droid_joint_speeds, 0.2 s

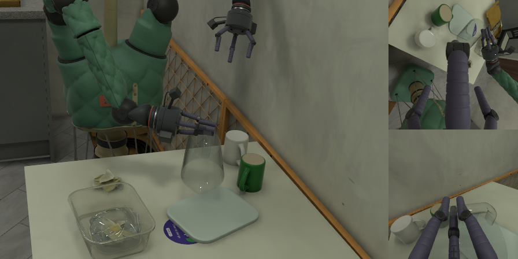R joints -6 51 29 74 112 55 -8, 666 147 222, 45 89 -7, 83 -39 41, 16. L joints 28 -11 8 129 33 31 8, 419 301 333, 51 -33 -79, 75 -28 60, 102. Torso joints 231. Camera 1793 -345 867, -82 32 -47, 33 94 8

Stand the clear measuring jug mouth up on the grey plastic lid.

[-0.08, 0.32, 0.18, -0.60, 0.53, -0.10, -1.99, 1.00, 0.00, 0.00, 0.00, 0.00, 0.00, 0.00, 0.00, 0.00, 0.000]
